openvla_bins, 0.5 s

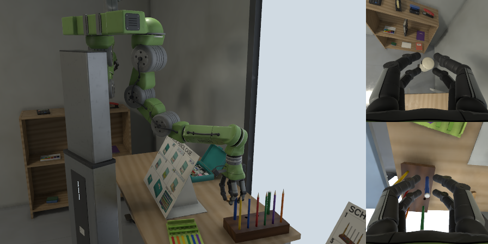R 191 299 1265, -1 97 23, -42 -22 88, 24, tips 19 -20 147, 18 20 147, -18 20 147, -18 -20 147. L -480 -355 2131, -11 48 87, 90 -32 29, 25, tips 18 21 147, 18 -20 147, -18 -20 147, -18 20 147. Base. Camera 1489, 0 -97 -24

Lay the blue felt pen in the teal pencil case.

128 128 128 128 128 128 32 128 131 127 128 125 128 128 125 129 128 131 129 128 128 128 128 128 128 51 128 128 128 128 128 128 128 128 128 128 128 128 128 128 128
